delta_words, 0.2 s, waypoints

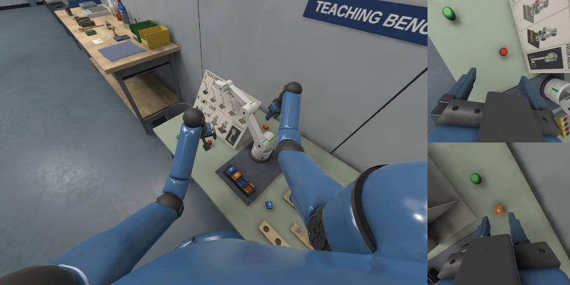R 341 620 658, -8 97 25, 95 0 31, 42. L -47 585 464, 11 94 33, 97 -17 16, 94. Base. Camera 1509, 0 80 60, 100 0 0

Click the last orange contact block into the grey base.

R down 2 L down 1 near 1 B500500500
